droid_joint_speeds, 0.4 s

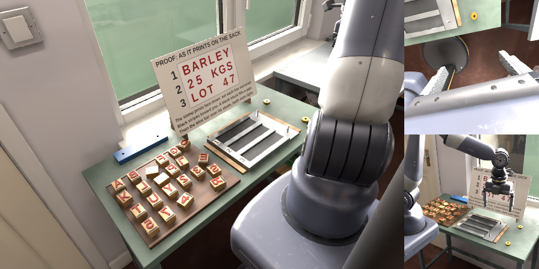R joints 63 27 86 0 67 -69, 260 -386 279, 0 0 -100, 11 -99 0, 110. Torso joints 507. Base. Camera -56 364 621, 63 -46 -63, -64 -77 -8

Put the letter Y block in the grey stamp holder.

[-0.68, -0.14, 0.19, 0.01, -0.04, -0.29, 0.00, 0.000, 0.000, 0.000, 0.000]
